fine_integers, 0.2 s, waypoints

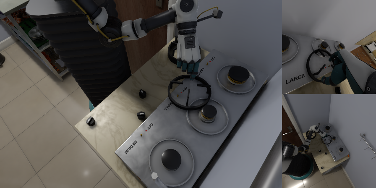R 457 -379 164, 0 -8 -100, 1 -100 8, 40, tips 15 9 124, 15 84 125, 6 43 74, -10 41 66, -21 39 60. Base. Camera 307 -798 683, -7 53 -84, 100 -2 -9
45656,-37904,16398,30661,167,-26,3954,1500,921,12432,1538,8403,12489,600,4348,7405,-1008,4065,6560,-2113,3938,5991,0,0,0

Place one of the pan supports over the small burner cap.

45771,-37787,16239,30676,-89,-39,3939,1512,929,12434,1542,8407,12487,598,4342,7407,-1016,4061,6565,-2078,3944,6000,0,0,1
